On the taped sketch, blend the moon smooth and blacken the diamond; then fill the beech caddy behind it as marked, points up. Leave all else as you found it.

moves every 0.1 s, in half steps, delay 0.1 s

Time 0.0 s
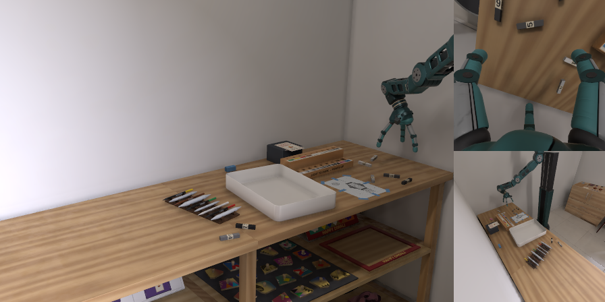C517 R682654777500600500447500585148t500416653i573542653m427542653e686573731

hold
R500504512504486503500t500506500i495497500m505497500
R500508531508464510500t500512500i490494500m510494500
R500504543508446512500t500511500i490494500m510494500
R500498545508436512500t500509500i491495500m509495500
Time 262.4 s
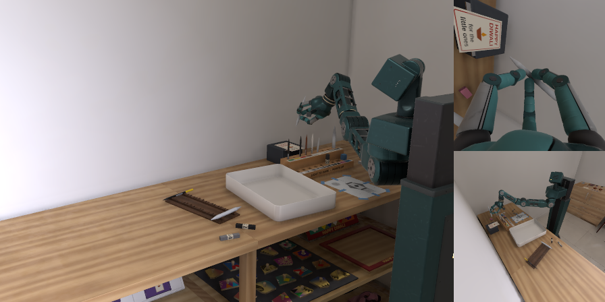C517 R590630803440542568487411544009t500484652i512507655m493504652e626622713

R593568471512448478500
R566568472507458483500
R541558479504472491500
R517548487503486496500
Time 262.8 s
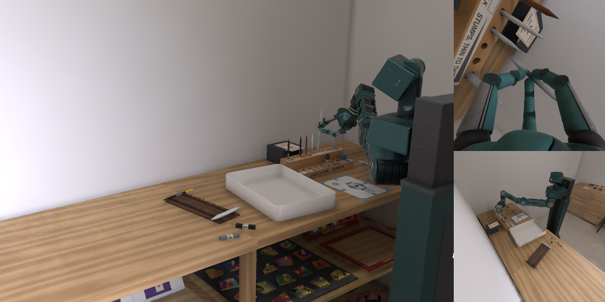C517 R608644797426546549462411527009t500484652i512507655m493504652e636628713

R503534494
R500520500
hold
hold
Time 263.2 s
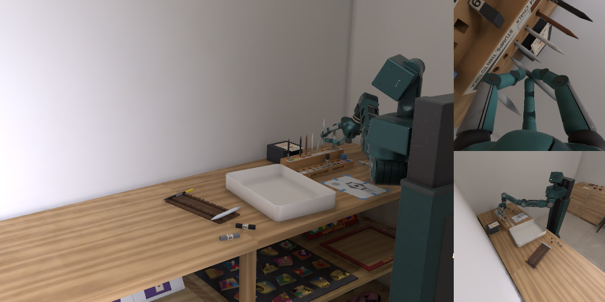C517 R609650796425546547461411525009t500484652i512507655m493504652e637633713

hold
R498500500
hold
hold
hold
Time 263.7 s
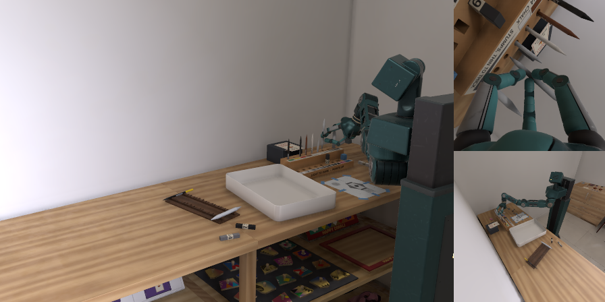C517 R609650796425546547461411525009t500484652i512507655m493504652e637633713

R502498498503500494500
R505500497506500491500
R503504496
R500510498
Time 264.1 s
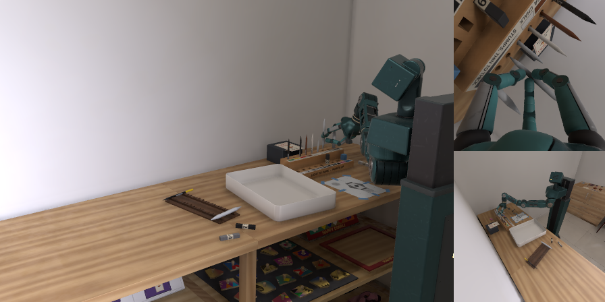C517 R610651795427548548457413523009t500484652i512507655m493504652e636636713

R500514500
R500516500
R498516500
R498520500
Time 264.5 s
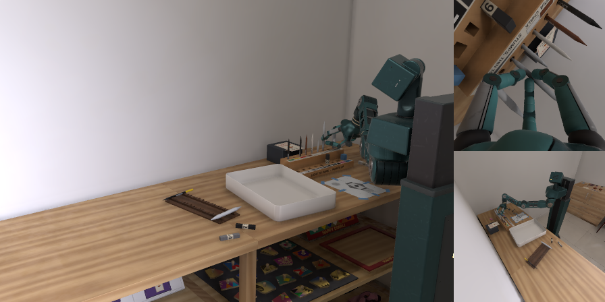C517 R609654795427548548457413523009t500484652i512507655m493504652e636639712

R500520500
R500518500
R500516500
R500514500
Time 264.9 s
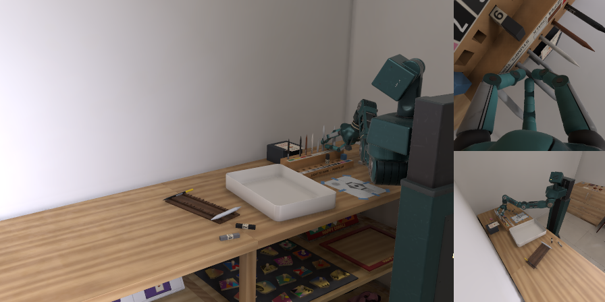C517 R609658795427548548457412523009t500484652i512507655m493504652e636642712

R500508500
hold
hold
hold
Ri507504500m493504500
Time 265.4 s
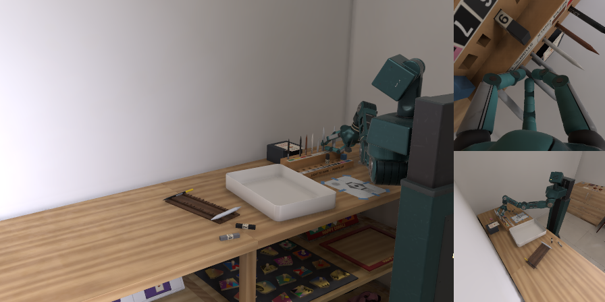C517 R609659795427548548457412523009t500484652i512507655m493504652e636643712

hold
Ri507504499m493504500
Ri502501498m493504500
Ri497499498m498501501
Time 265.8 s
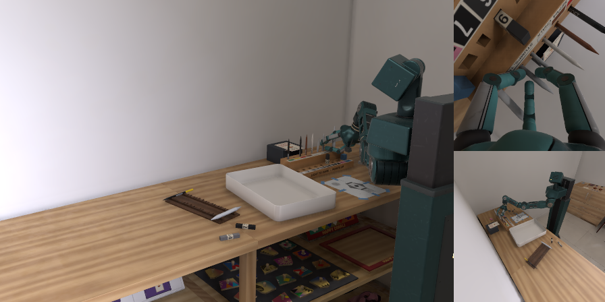C517 R609659795427548548457413523019t500484652i518511654m486508651e636643712

Ri496498499
Rm501499501
Ri498499500
hold
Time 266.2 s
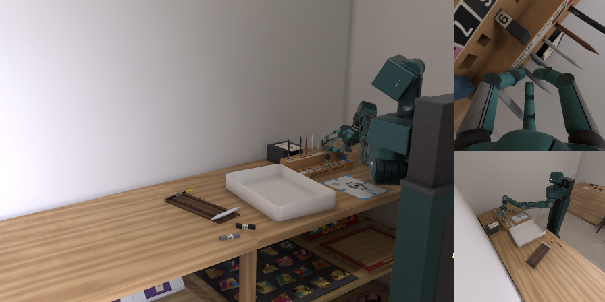C517 R609659795427548548457413523017t500484653i515508653m486508652e636643712

hold
R500498500
R500490500e498494498
R500480500e498484498
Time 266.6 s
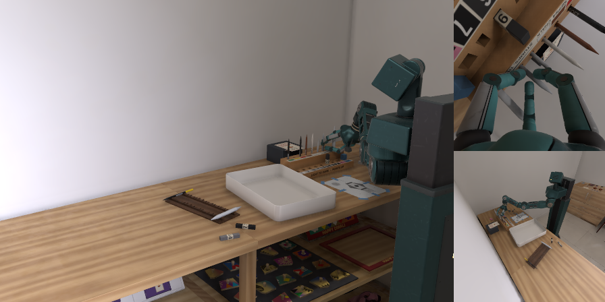C517 R609658795427548548457413523016t500484653i514508653m486508652e636642712

R500472500e498474498
R500464498e500466500
R500456500e498460500
R500462500e500464500
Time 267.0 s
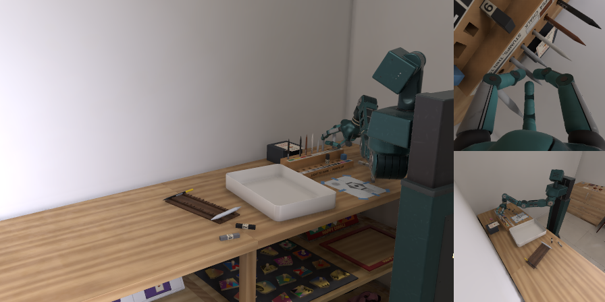C517 R609650795427548548457412523016t500484653i514508653m486508652e636634712

R500464500e500464498
R500460500e500460498
R500458500e498460498
R500460500e498460500
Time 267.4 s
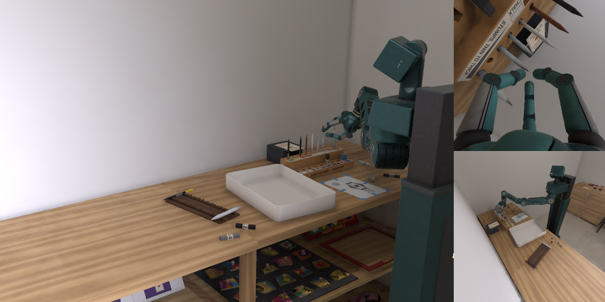C517 R609642795427548548457412523016t500484653i514508653m486508652e636626712

R500462500e498464498
R500464500e498464500
R500464500e500464498
R500460500e498462498
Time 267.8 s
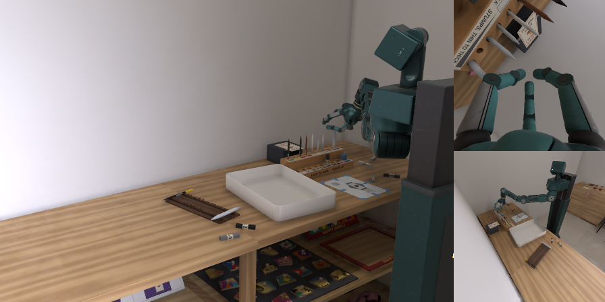C517 R609633795427548548457413523016t500484653i514508653m486508652e636617712

R500460500e498462498
R500462500e500462498
R500460500e500460498
R500456500e498458500
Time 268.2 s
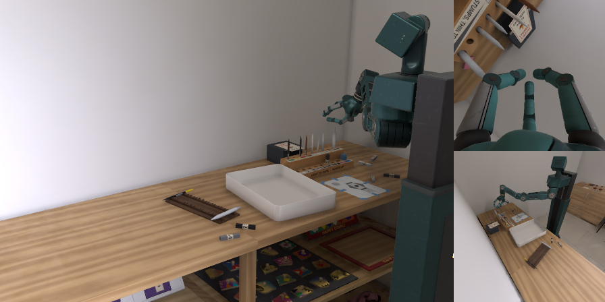C517 R610625795427548548457412523016t500484653i514508653m486508652e636609712

R500462500e498464500
R500470500e498470498
R500466500e500466498
R500460500e498462498
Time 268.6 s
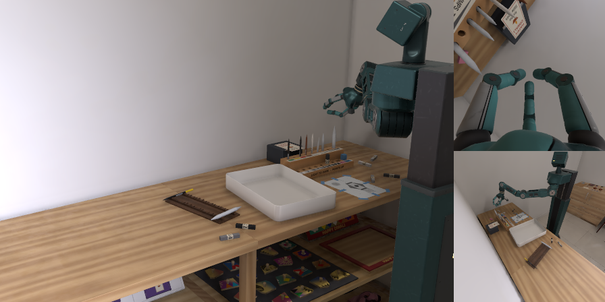C517 R610617795427548548457412523016t500484653i514508653m486508652e636601712

R500460500e498462498
R498462500e498464498
R498462500e498464500
R500468500e500468500
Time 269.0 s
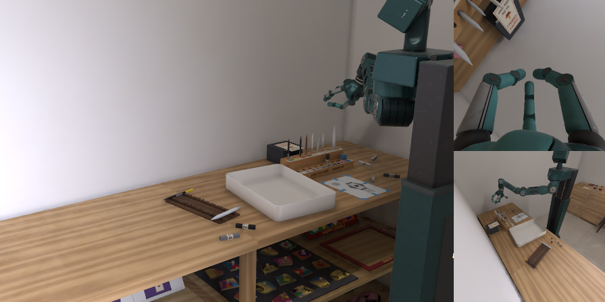C517 R609608795427548548457412523016t500484653i514508653m486508652e636592712

R500472500e498472498
R500466500e498468498
R500464500e500464498
R500470500e500468498
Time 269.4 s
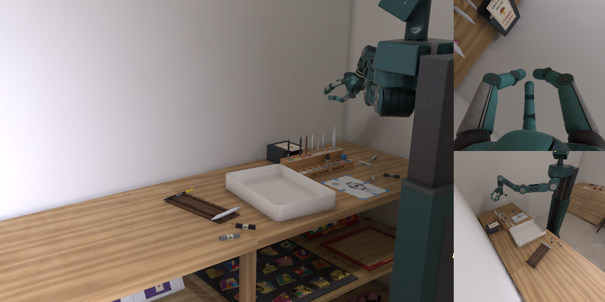C517 R609601795427548548457412523016t500484653i514508653m486508652e636585712

R500480500e498478498
R500490500e498488498
hold
hold
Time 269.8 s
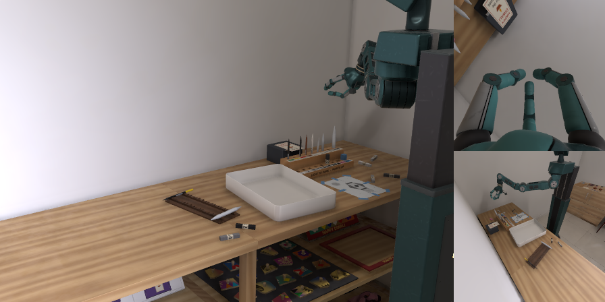C517 R609598795427548548457413523016t500484653i514508653m486508652e636582712

hold
hold
hold
R476518489496504509500t500497500i503501500m498501500
R449540478494508521500
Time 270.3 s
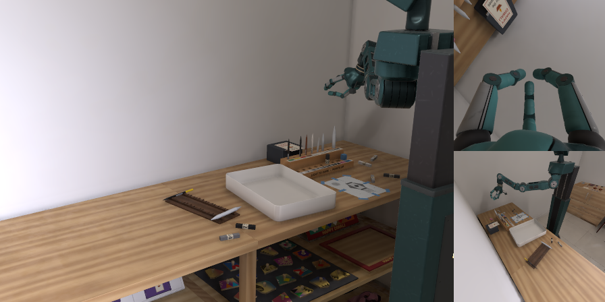C517 R608599795426547548460412524017t500483653i514508653m486508652e636585711

R425558467488510530500m498501500
R412566459483514535500
R408568448479516537500
R408566440477518534500
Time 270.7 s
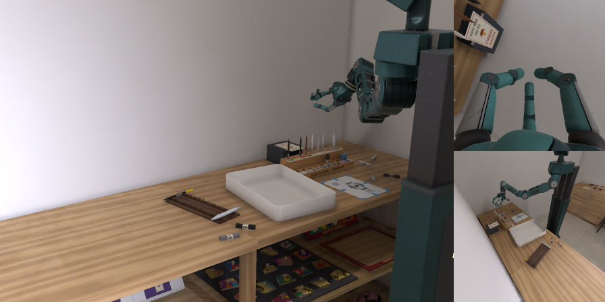C517 R589613786421534552486408538022t500481653i517510653m484509652e629608704

R411560432474518530500
R412556426468518527500
R415550421467518524500
R418546417466516520500
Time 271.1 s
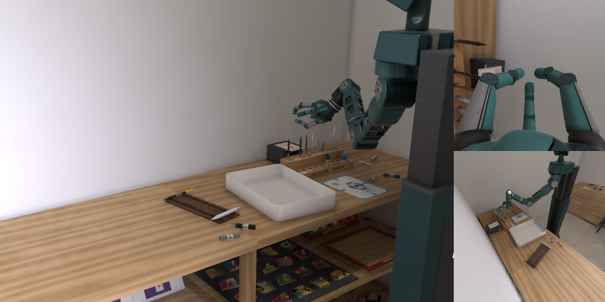C517 R570625770423529557511418557022t500481653i517510653m484509652e621627690

R423542410462514515500
R427536405461512511500
R429532401462510509500
R431530401462510507500
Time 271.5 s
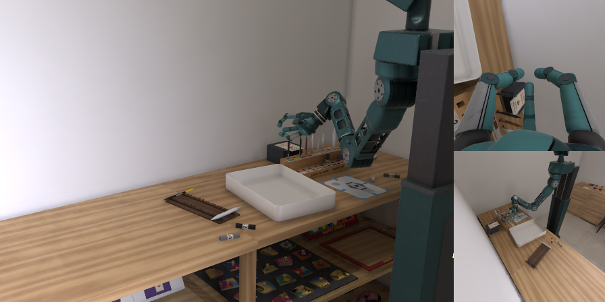C517 R553634750426538555524439575022t500481653i517510653m484509652e613637677

R434530400460508505500
R436530398459506502500
R437530401457506500500
R436530400455506500500
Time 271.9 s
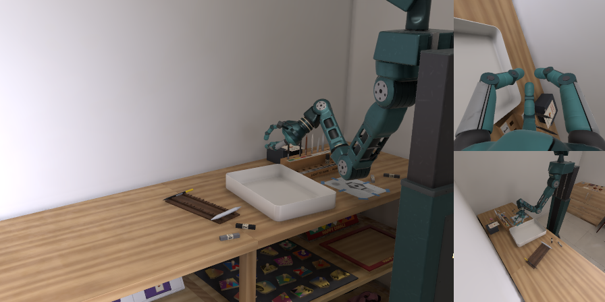C517 R539641727428552546530465589022t500481653i517510653m484509652e608642667

R436532400453506499500
R436534400452504497500
R435534402450504497500
R437536401448504494500
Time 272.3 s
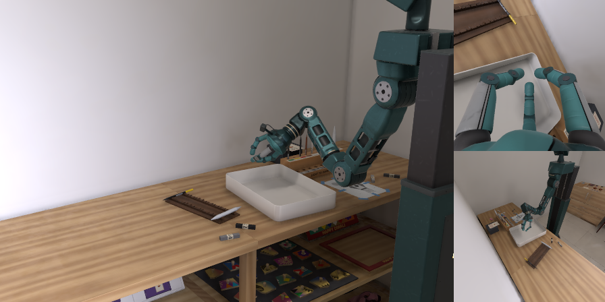C517 R524649705431567527534498594022t500481653i517510653m484509652e603644660

R442536397449504492500
R444536398449502492500
R448536397447502490500
R453534395447504488500
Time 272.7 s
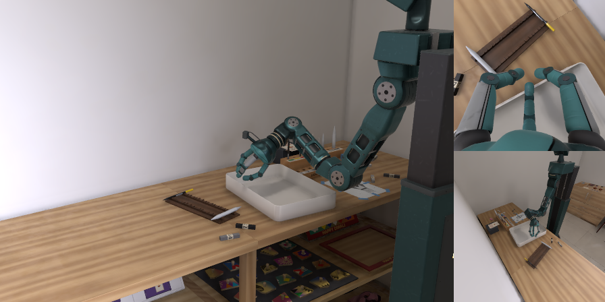C517 R512657681436577500538532587022t500481653i517510653m484509652e598645654

R457534396450504484500
R464536400452502483500
R476538422464502487500
R487540449475502491500
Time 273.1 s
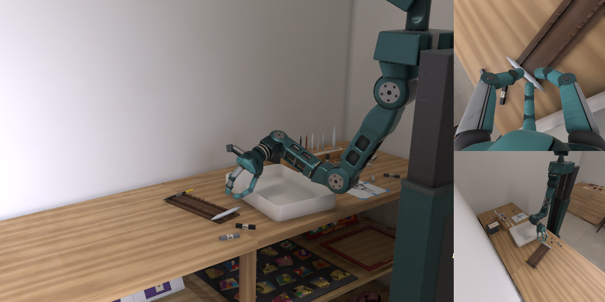C517 R504665660445580474545554571022t500481653i517510653m484509652e595646650

R495538475487500495500
R499530494
R500518502
R500506502
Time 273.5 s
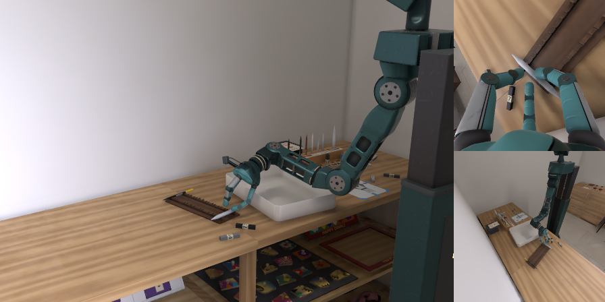C517 R503672657447579470546557568022t500481653i517510653m484509652e596646648

hold
R500500500
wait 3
R502502500
R504506503
R501512504
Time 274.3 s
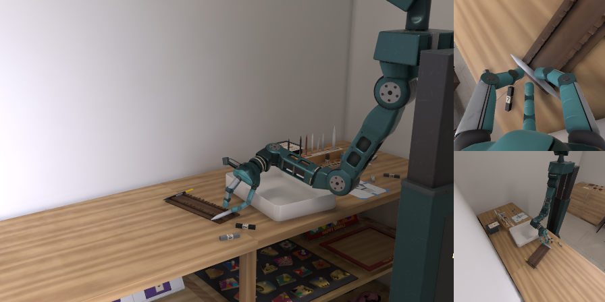C517 R504672657447579470546557568022t500481653i517510653m484509652e596646648

R499518504
R497518504
R498514502
hold
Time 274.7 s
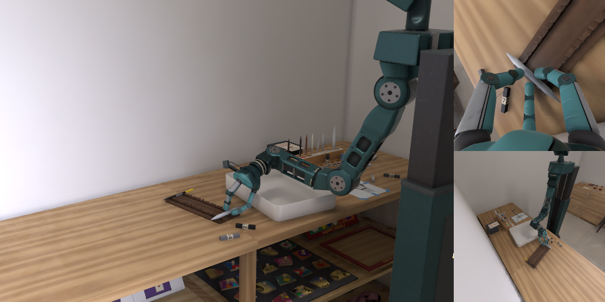C517 R503676657447579470546557568022t500481653i517510653m484509652e596646649

R500502500
hold
hold
Ri493496500m507496500
hold
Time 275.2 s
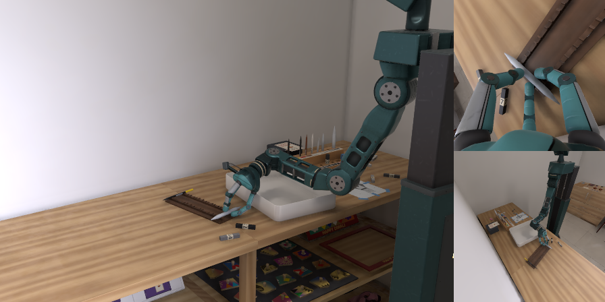C517 R503676657447579470546557568020t500481653i516509653m485509652e596646649

Ri493496500
Ri493496499m507496499
Ri490494497m509495498
Ri488493495m509495498
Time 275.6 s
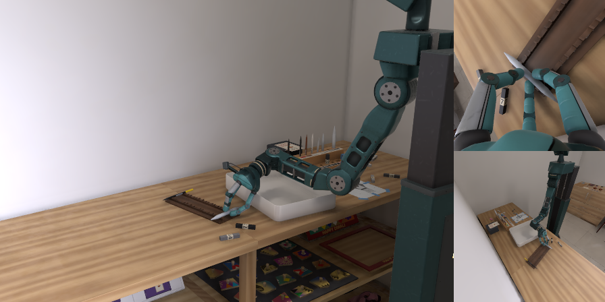C517 R503676658447579470546557568015t500481653i512507655m487507655e596646649

Ri486492492m512493495
Ri486492492m515492492
hold
hold
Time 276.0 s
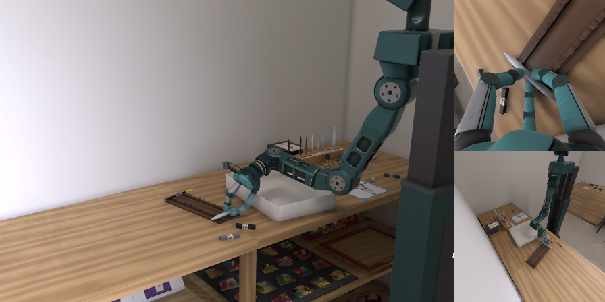C517 R503676658447579470546557568014t500481653i511506654m488507655e596646649

R500472508504500501500
R504444523508500501500
R515434558518502501500
R528442591531506500500
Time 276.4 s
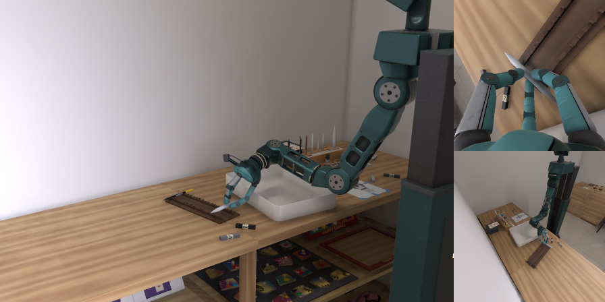C517 R505667664446581476546552572014t500481652i511506654m488507655e595645651

R537446607537508499500
R542452610535508497500
R547458609536510495500
R549462605536512495500
